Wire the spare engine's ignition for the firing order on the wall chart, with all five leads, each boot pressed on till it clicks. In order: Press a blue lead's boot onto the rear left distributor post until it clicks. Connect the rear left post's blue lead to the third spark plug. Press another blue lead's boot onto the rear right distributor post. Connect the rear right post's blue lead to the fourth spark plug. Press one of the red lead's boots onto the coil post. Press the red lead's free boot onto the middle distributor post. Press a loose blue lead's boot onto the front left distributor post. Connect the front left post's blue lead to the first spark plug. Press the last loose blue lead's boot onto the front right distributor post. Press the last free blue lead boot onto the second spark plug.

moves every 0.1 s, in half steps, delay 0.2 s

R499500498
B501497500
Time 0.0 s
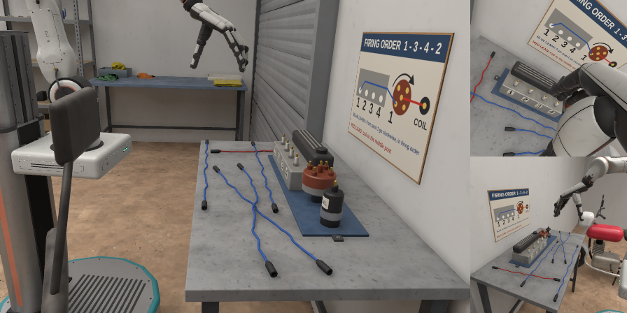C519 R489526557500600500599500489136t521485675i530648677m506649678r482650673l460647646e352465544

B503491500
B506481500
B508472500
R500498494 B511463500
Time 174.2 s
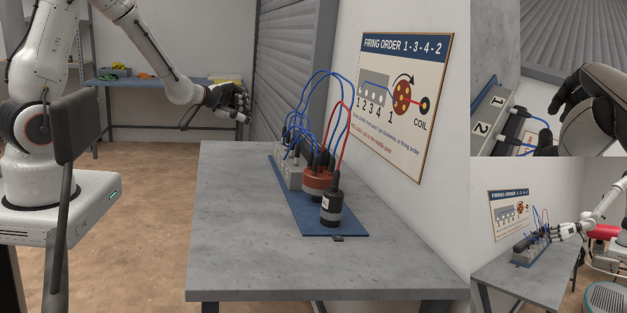C519 R518569555593538498505493600014t524541654i525592657m509561605r486557594l470556585e410470470

R468488500
R485492500
R495498498
hold
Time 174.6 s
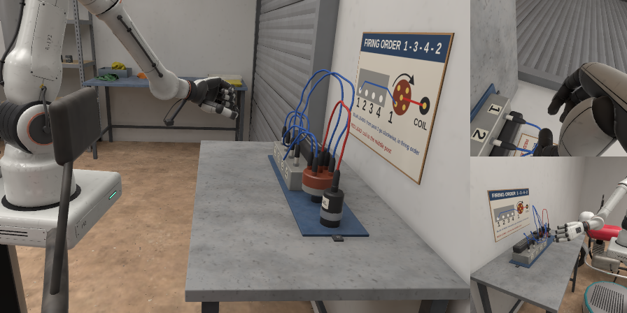C519 R508566556592538497506493600014t524541654i525592657m509561605r486557594l470556585e402467466

hold
hold
hold
hold
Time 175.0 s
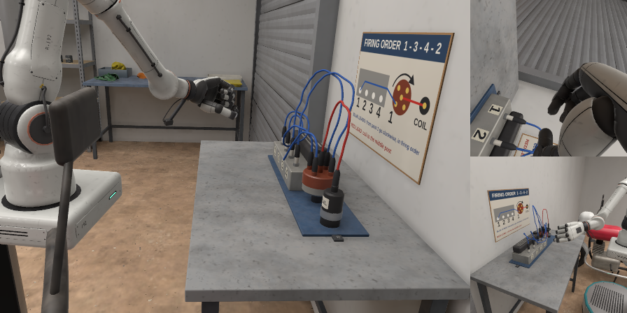C519 R508566556592538497506494600014t524541654i525592657m509561605r486557594l470556585e402467466

hold
hold
hold
hold
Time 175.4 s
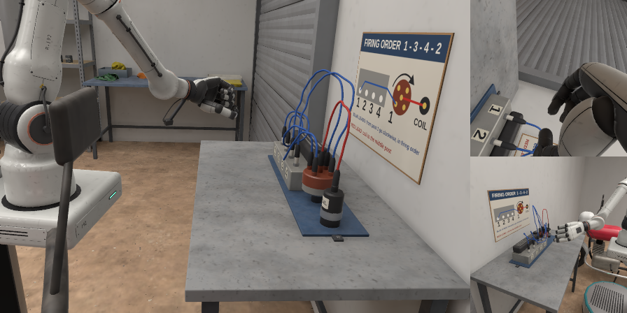C519 R508566556592538497506494600014t524541654i525592657m509561605r486557594l470556585e402467466

done
